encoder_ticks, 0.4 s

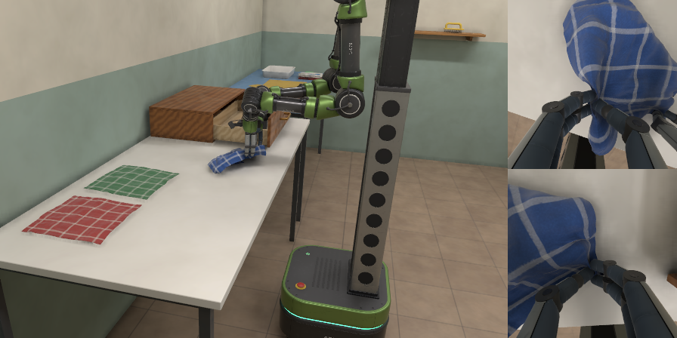R joints -26 -2 88 38 -70 108, 404 11 30, 0 0 -100, 0 -100 0, 0, tips 0 -7 145, 12 6 146, -12 4 146. L joints 3 -14 107 39 -82 104, 396 167 76, 0 0 -100, 32 -95 0, 0, tips 0 8 145, 12 -4 147, -12 -5 147. Torso joints 751. Base. Camera 23 1727 642, 20 -91 -37, -97 -23 3
1749,2021,3049,2482,1252,3277,0,0,-7,145,12,6,146,-12,4,146,2077,1892,3260,2489,1119,3234,0,0,8,145,12,-4,147,-12,-5,147,751,0,0,2048

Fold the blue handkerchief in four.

1749,2021,3049,2482,1252,3277,0,0,3,140,12,-2,143,-12,-4,143,2080,1892,3283,2486,1094,3239,1,0,-6,139,12,8,142,-12,6,142,751,0,0,2048
